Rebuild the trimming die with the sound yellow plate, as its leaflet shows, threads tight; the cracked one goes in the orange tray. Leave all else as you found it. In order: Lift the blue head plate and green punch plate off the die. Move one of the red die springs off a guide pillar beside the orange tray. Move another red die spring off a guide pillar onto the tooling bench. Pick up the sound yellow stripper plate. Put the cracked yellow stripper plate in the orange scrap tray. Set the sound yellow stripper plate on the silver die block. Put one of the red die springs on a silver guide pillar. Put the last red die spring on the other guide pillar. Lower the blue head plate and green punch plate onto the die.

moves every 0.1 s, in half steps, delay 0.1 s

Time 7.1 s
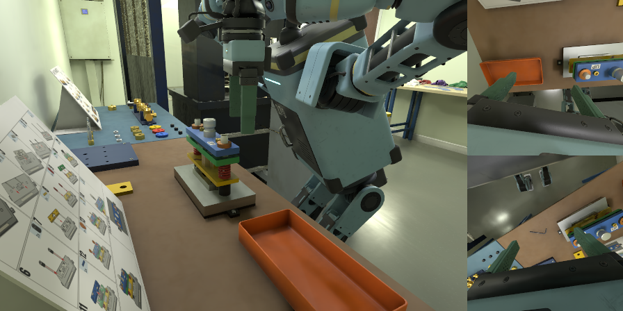C521 R502518464500600500516500401110e479477537 L504532370499600501485499599110e578486349

hold
R500492500e491512492 L500492500
R502476501499500502500e480524479 L502476501499500502500e504484498
R503462499e480520475 L502460501e504468498
R503454499e489508475 L502452501e504454500
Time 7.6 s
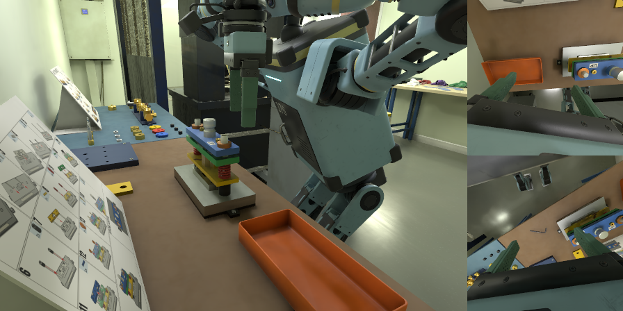C521 R503514464499600499516500401110e477479535 L504529370498600500485500599110e578484349

R502456501502500501500e494502478 L500454500e503448502
R499470502e497504485 L498468499e502452501
R496490500501500498500e494518485 L497490498501500498500e497472501
Re494522490 Le496494500
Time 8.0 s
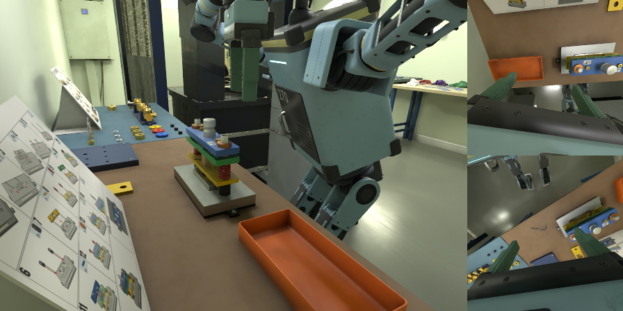C521 R503506464499600500516500401110e475480531 L504520370498600500485500599110e579474349

R498504499501500498500
L500496500
hold
hold
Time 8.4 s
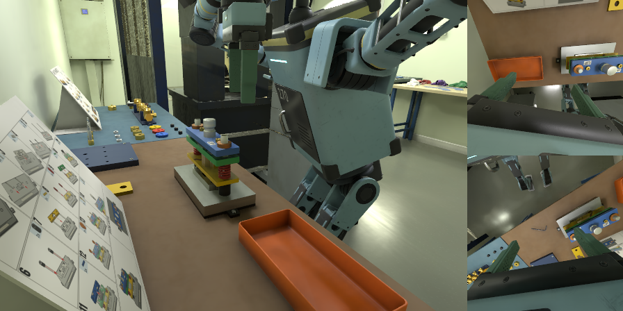C521 R503506464500600500516500401110e475483529 L504521370499600501485499599110e578473349

B502503504
B505509514
B509516526
B514523537
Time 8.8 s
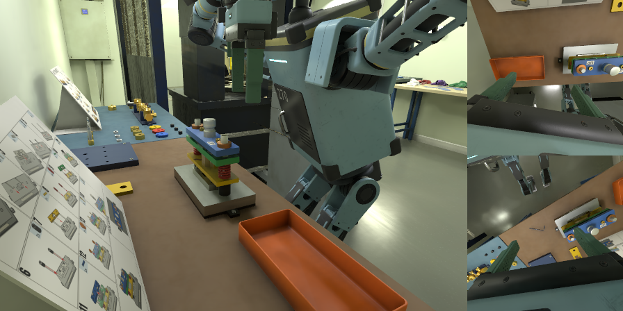C521 R502506460500600500518500402110e473483526 L506520366499600500482500598110e580473347

B517529545
B518532550
B519533552
B518532551
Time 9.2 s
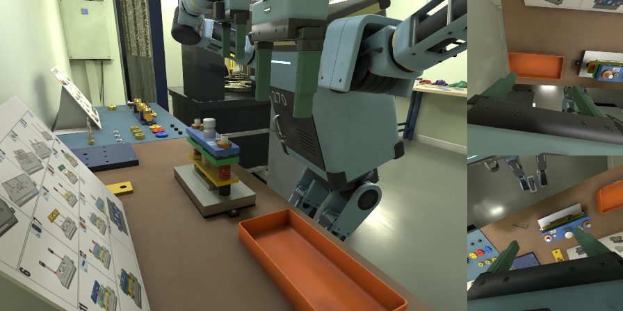C521 R501506436500600500532500405110e465483500 L518521343499600501468499595110e593473337

B516530547
B514525540
B511518530
B507510518
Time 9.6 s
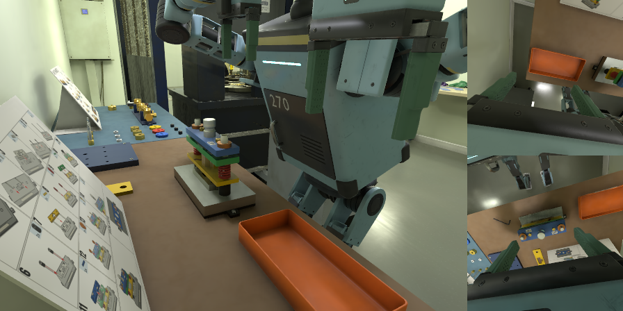C521 R505506412500600501545500411110e458483466 L535521322499600501455499589110e612473326

hold
hold
hold
R500500500
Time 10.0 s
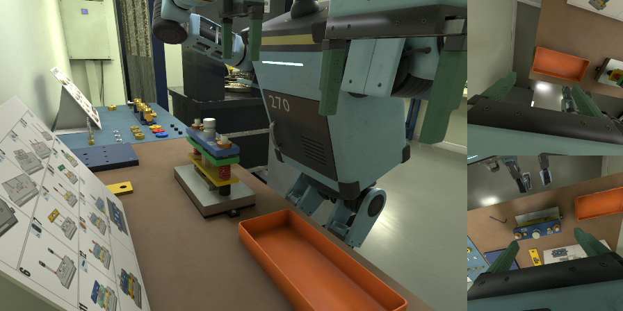C521 R505506411500600500546500411110e458483464 L536521322499600500454499589110e613473326

hold
hold
hold
hold
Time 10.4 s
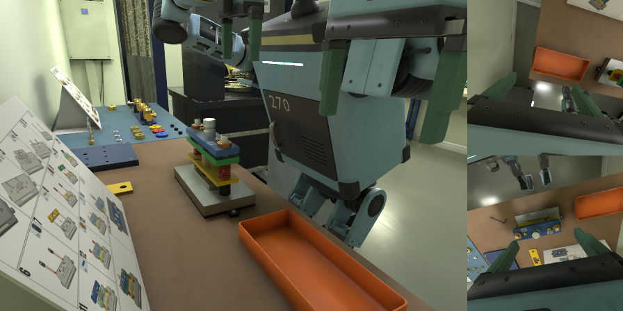C521 R505506411500600500546500411110e458483464 L536521322499600500454499589110e613473326

hold
R496506504499508499472e493490517 L504506507501512504472
R490512509496518498500e487480533 L509514516503522506500
R485518513494526497500e483476547 L516520521502530509500
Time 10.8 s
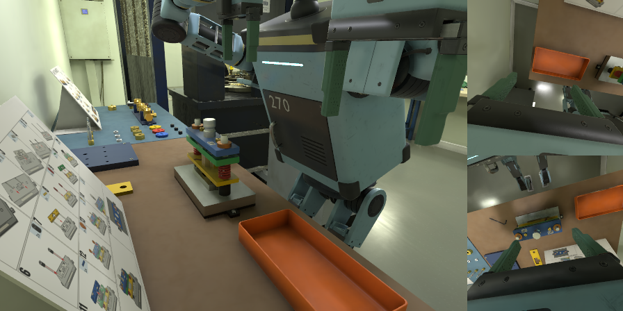C521 R504508411501600499542499409096e458482465 L536522323497600501460498591100e614475325

R482520516493532495500 L517520522502534511500
R479524516495534494500e484480554 L516526523502536511500e521580484
R479524516495534494500e487474557 L511528525502536509500e523550498
R481520517493536495500e488488549 L508528527502536509500e525518510
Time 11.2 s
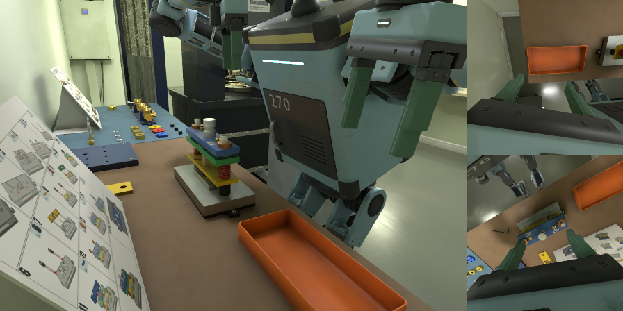C521 R500512415503600495519494402082e454478476 L539527328490599504485494599082e619490322

R482522519495536494500e485504540 L506530530501534510500
R479524516496534493500 L492532536500536508500
R481522515496532493500 L481532541498536504500e474548475
R484518512495526494500 L472526541499528501500e441586456
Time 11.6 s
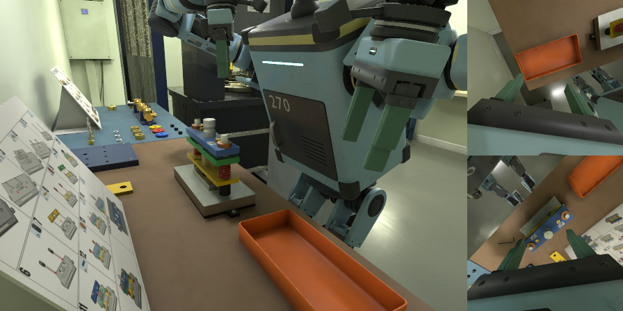C521 R496517418506599490493490401082e451478486 L539533336485599508512494599082e623493323

R487514509496520496500 L471516537497522500500e416616452
R490512509499518496500 L473512535496518498500e407612460
R490512509499518496500 L471512537497518497500e408584473
R488514511497524494500e488520522 L459510550496524498500e389556481
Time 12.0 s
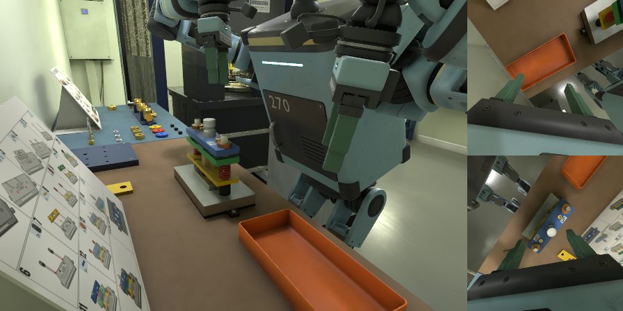C521 R493520420507599486476488404082e448480492 L533537344486599508529496596082e607514314

R484520515496528493500e484528528 L447510567494530497500e369538486
R479524516495532491500 L438506577493534495500e359512493
R481524517496534490500 L436504582493536495500e362488503
R481522517496534490500 L439502585493536495500e371470512
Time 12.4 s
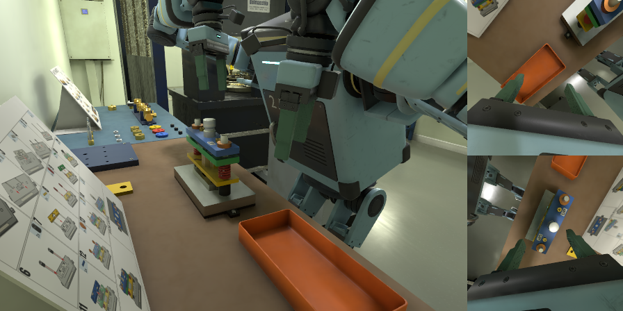C521 R490525424510598482455488412082e446485498 L521539359491599506550499587082e581523311

R481522517496534490500 L439500585493536495500e380458519
R481524517498534489500 L439500585496536496500e389446530
R481524517498532489500 L440500586496536496500e399442534
R479524516498532489500 L443498583496538496500e407434543
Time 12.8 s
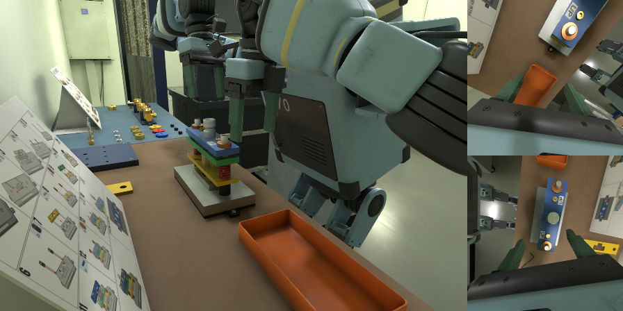C521 R486530427512596477433491426082e444489507 L508539378496600503572501570082e553514315

R481522517498534489500 L445496582497538497500e417428551
R482522516498532489500 L451496571497532497500e434432549
R484522515498530489500 L460498557497524497500e447454543
R487516512499524490500 L477498534501514499500e470478527
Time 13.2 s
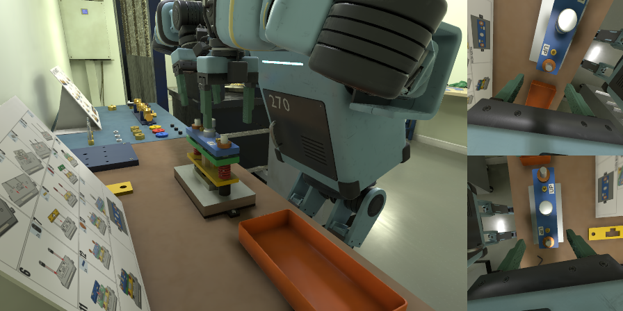C521 R481535431514595472417496445082e444493516 L497538394500600499587501549082e535499326

R491512508499516493500 L492500512503506500500
R494504503499508496500
hold
R500500500
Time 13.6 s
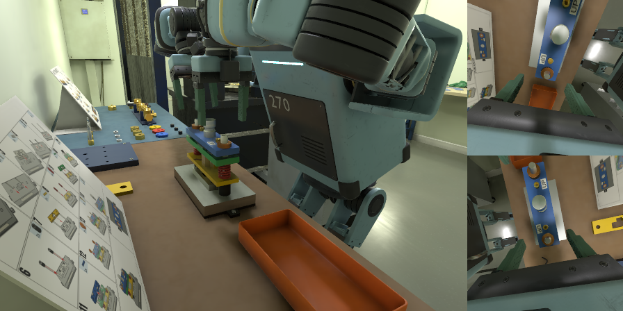C521 R480537432516594469411500454082e444496521 L495538397500600500589500545082e531496329

hold
E499501
E489514
E468541
E445572
E430591
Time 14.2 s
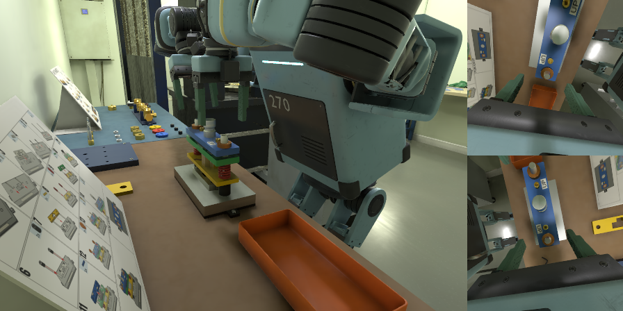C521 R480537432516594469411500454082e444496521 L495538397500600500589500545082e531496329

E431590
E449567
hold
hold
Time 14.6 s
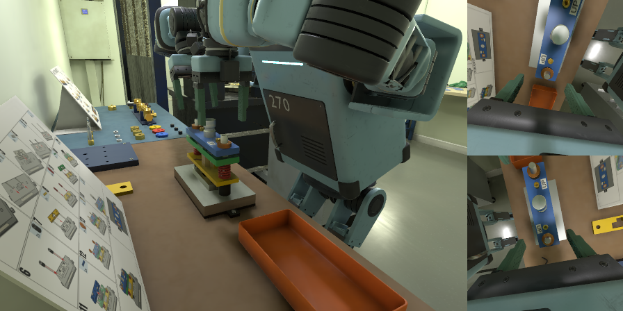C521 R480537432516594469411500454082e444496521 L495538397500600500589500545082e531496329

hold
hold
hold
hold
R500504500 L500504500
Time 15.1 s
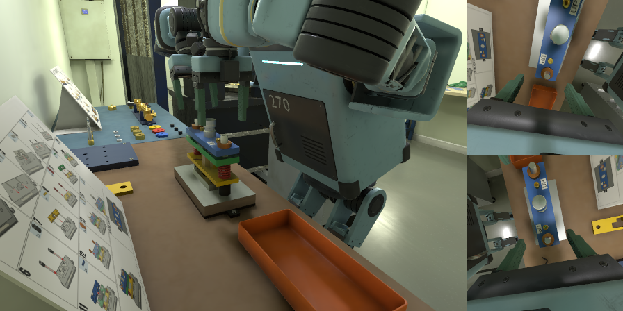C521 R480537432516594469411500454082e444496521 L495538397500600500589500545082e531496329

R498526499 L500526500
R498552499500502500500 L501550503
R499570502 L503570504
R499576502 L503576504
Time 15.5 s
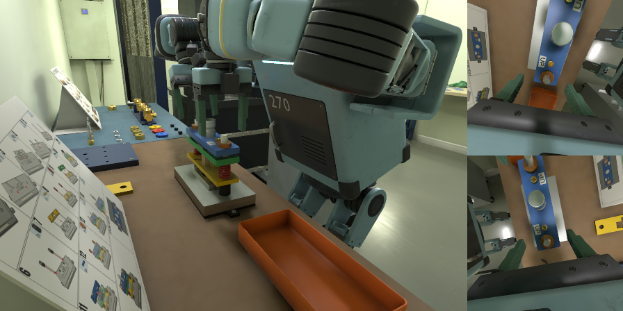C521 R479544432516594469411500455082e444499521 L496546398500600500589500545082e531500329

R500568500499500502500 L503568504
R500552500 L503552504
R500528500 L502528501
hold
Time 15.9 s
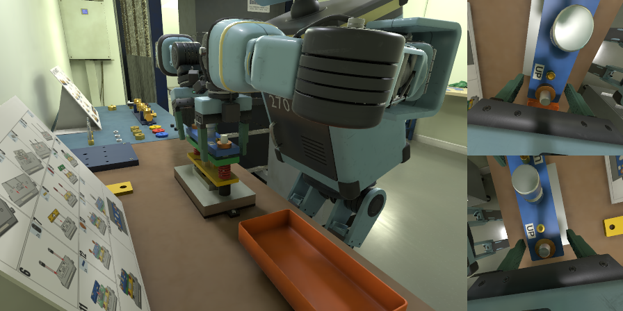C521 R479558432515594469411500455082e443507522 L496559398500600500589500545082e530508328

R500500500 L500500500
L500500500500502500500
hold
hold
R500500500500500500460 L500500500500500500460
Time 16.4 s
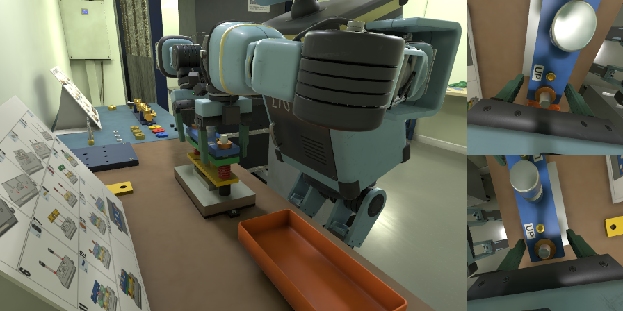C521 R479558432515594469411500455082e443508522 L496559398500600500590500544082e530509328

R500500500500500500460 L500500500500500500460
R500500500500500500460 L500500500500500500460
R500498500500500500460 L500500500500500500460
R500498500500500500490 L498500499500498500490
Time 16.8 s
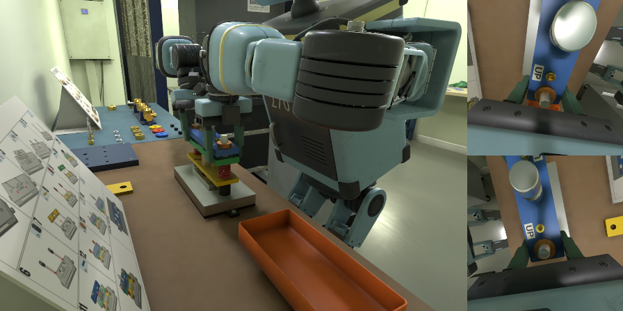C521 R479558432515594469411500455056e443508522 L496559398500600501590500544056e530509328

R500498500500500500490e500492500 L498500499499498502490
R500498500500500500490 L498500499499498502490
hold
hold
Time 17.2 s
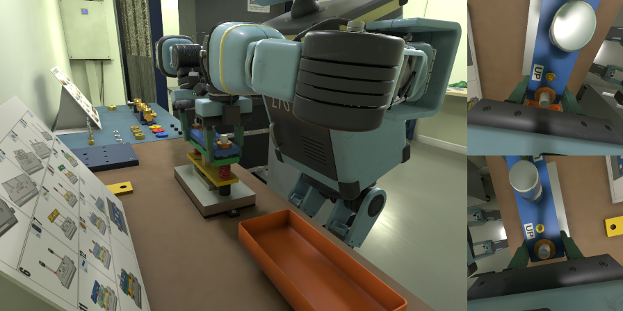C521 R479558432515594469411500455056e443507522 L496559398500600501590500544056e530509328

L498498499
R500494500 L498494499
R500476500 L500476500e500478500
R500454500 L500454500
R500434500 L500434500499500502500
R501420503 L502420501
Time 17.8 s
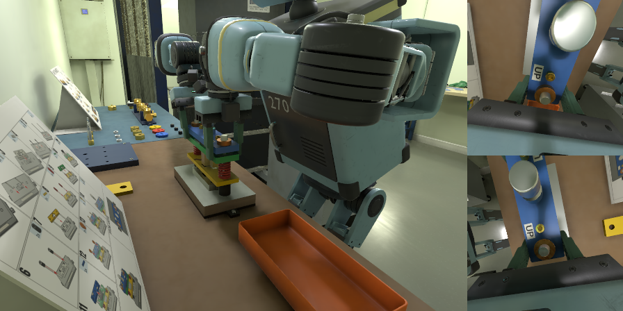C521 R479555432515594469411500455056e443505521 L496556398500600501590500544056e530506328

R501422503 L501422503
R499428502e506462501 L500428500
R491438495e504470500 L493436496
R479444489e503478495 L480444490
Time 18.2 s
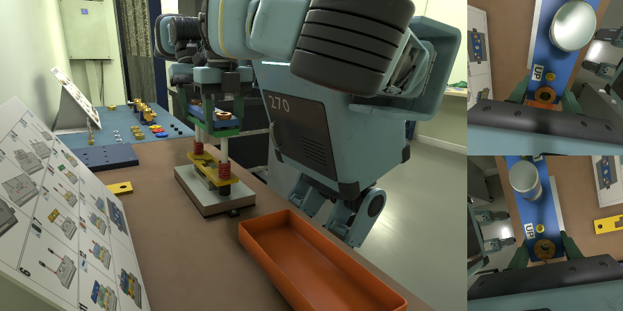C521 R479541432515594469411500455056e444498521 L496542398500600500590500544056e530499329

R458476481e499496493 L461474480500500500500
R440508472e496514487 L443508471
R430536466e494524486 L430534465
R430552466e493532483 L430552465
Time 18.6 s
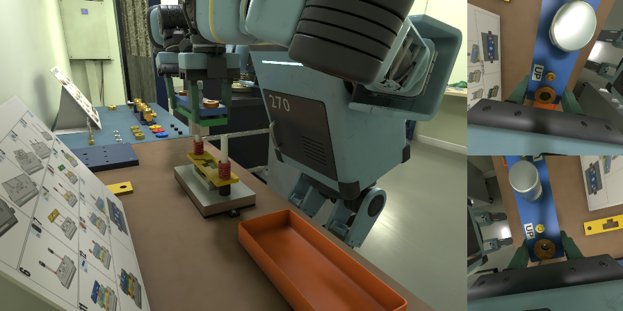C521 R471537428516594469411500454056e444497519 L488538394500600500589500545056e529497330

R437564470e493540483 L439562466
R446570475e495538479 L447568471
R457578483e497538485 L457576478
R467582490e498540490 L468580484
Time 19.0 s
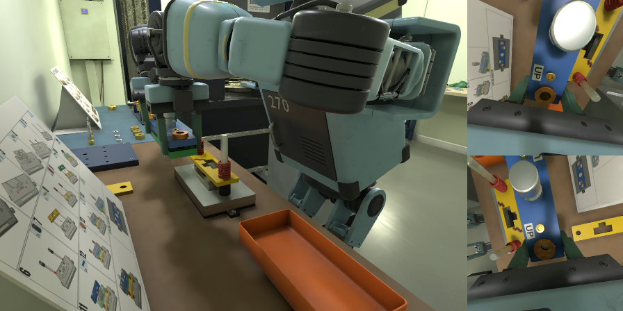C521 R456552420516594469411500454056e442506514 L473553386500600500590500545056e527506331

R482572495e499536493 L483570489
R493552501e500526496 L496552495
R500522504e501512498 L503522499
R502498505e502500501
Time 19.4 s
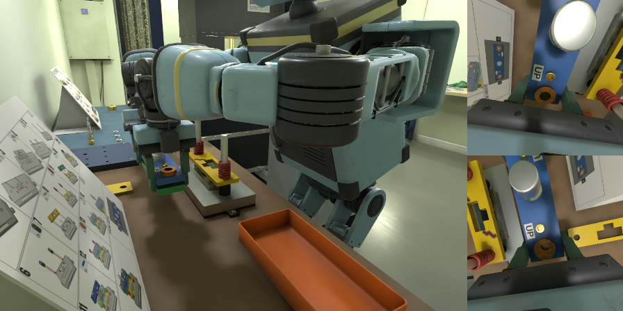C521 R451570417516594469411500455056e442515512 L468572384500600500590500544056e526516332

Re501494503 L503486499
hold
R502492505 L504492500
R503502508 L504500502500500500500
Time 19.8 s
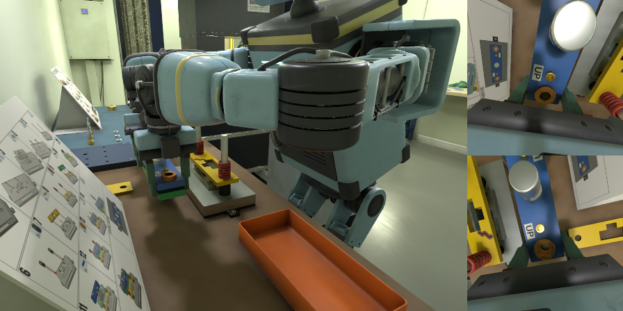C521 R451571417516594469411500455056e442515512 L468572384500600500590500544056e526515332

R504516509498502499500 L505512503
R504518509 L504516502
R501508507 L503508499
R502498505 L503496499
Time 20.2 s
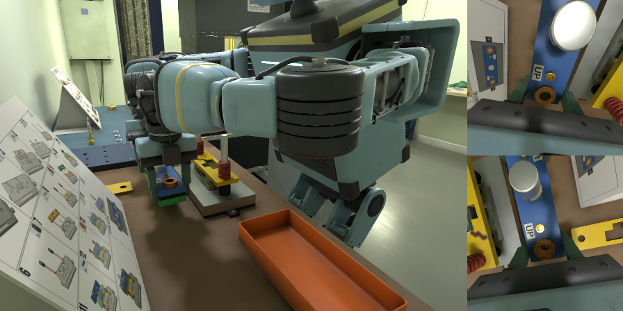C521 R451575418516594468411500455056e442518513 L468576385501600500590500544056e526518332

L503496499500498500500
hold
hold
R503508504500500500526 L503506499500498500526
hold
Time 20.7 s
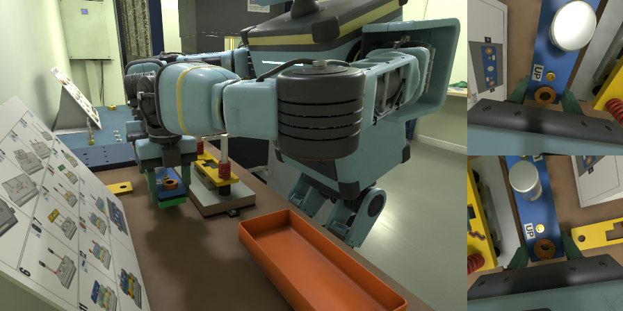C521 R451575418516594469411500455056e442518513 L468577385500600500590500544056e526518332

L503504499
hold
hold
hold
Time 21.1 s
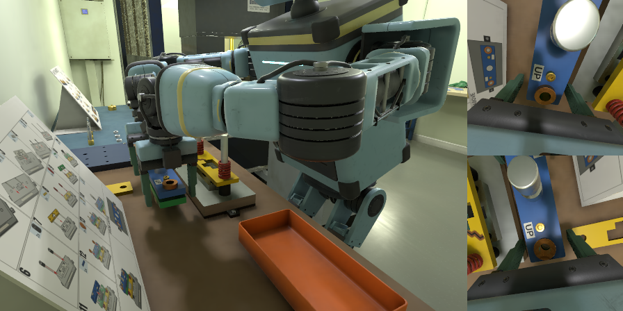C521 R452576418516594469411500455082e442518513 L468577384500600500590500544082e526518332

R500492500 L502492501
R500478500e499482502 L500478500
R500450500 L500450500
R502420501 L502420501e498454499
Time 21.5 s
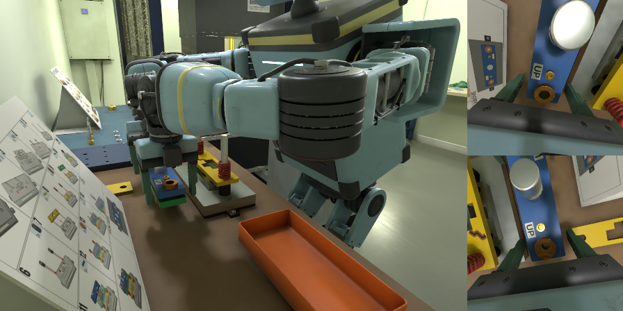C521 R452574418516594469411500455082e442517513 L468575384500600500590500544082e526518332

R505402503 L507400504e498444499
R511396505 L511392505e500444500
R520398510 L518394509e501446503
R529400515 L527398514e506444501
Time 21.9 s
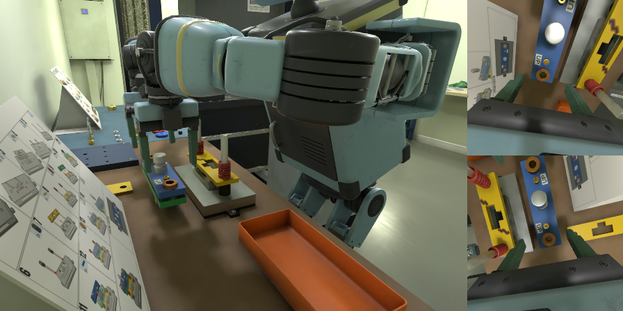C521 R453555419516594469411500455082e442508514 L470556385500600500590500545082e526507332

R543416522500500500474 L541416521500500500474e510454498
R558438532 L555440528
R571466541 L570470535
R582492546 L582500542
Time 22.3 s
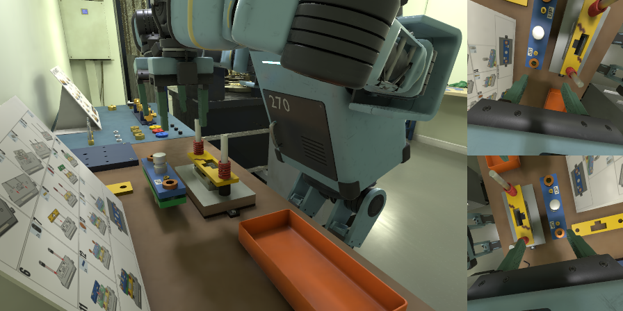C521 R464536425515594469410499456082e443498519 L480537390500600500589500545056e529497331

R575514543e506496528 L578520540
R554526530e503502520 L561532531
R529526517e502506510 L536528518
R511516505 L514516507
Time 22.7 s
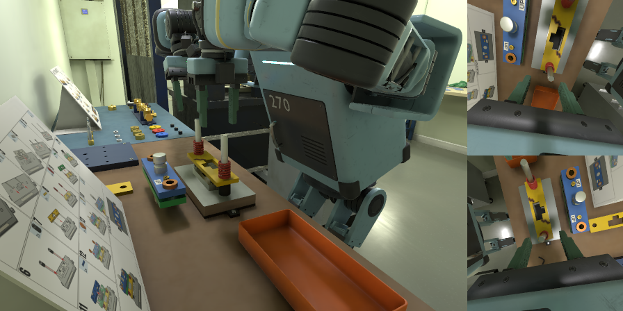C521 R477539433515594469410499456056e444497523 L494540397500600500590501545056e530498329

L504504502502500501500
R500500500 L500500500
L500498500500500500500
hold
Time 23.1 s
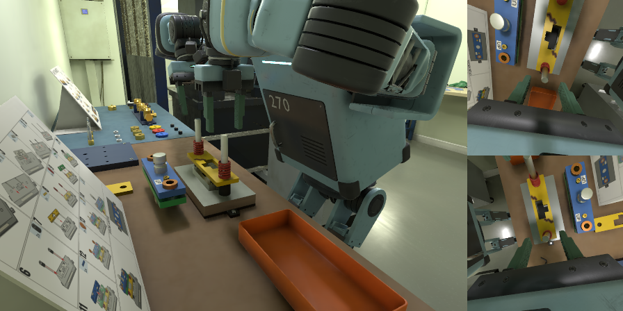C521 R478541434515594469411500455056e444498524 L496542398499600501589500545056e530499329

R500504500 L499504502
R500528500 L497528501
R500554500 L498556499
R500574500 L500574500
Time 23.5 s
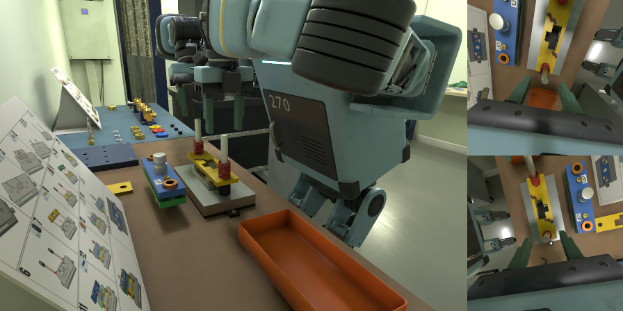C521 R478543434515594469411500455056e444500524 L496545398500600500589500545056e530500329

R500582500500498500500 L500580500
R502574501e498534499 L500572500e501534498
R502556501 L500556500
R500530500 L500530500500500500500
